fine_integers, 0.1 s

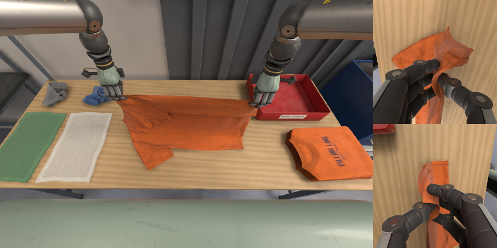R 544 -292 1092, -10 0 -99, -99 -1 10, 1, tips 0 -7 145, 23 -1 144, 0 12 148, -23 -1 144. L 579 288 1090, -11 0 -99, 99 -1 -11, 2, tips 0 13 145, 23 -2 146, 0 -6 148, -23 0 147. Base. Head 0 57. Camera 128 0 1579, 54 0 -84, 0 -100 0
54356,-29238,109197,21770,-21629,-1089,54,0,-663,14471,2303,-106,14371,0,1161,14788,-2303,-84,14427,57915,28803,109037,-21750,-21582,1168,159,0,1281,14520,2303,-228,14552,0,-649,14776,-2303,-44,14663,0,0,0,3,9996

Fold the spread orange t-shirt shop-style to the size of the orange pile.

54257,-29279,109315,21770,-21641,-1005,0,0,734,13749,2303,-237,14363,0,-69,14374,-2303,-329,14305,57798,28896,109193,-21742,-21612,1132,0,0,-279,13740,2303,309,14368,0,366,14318,-2303,679,14321,-19,-4,1,-1,9996
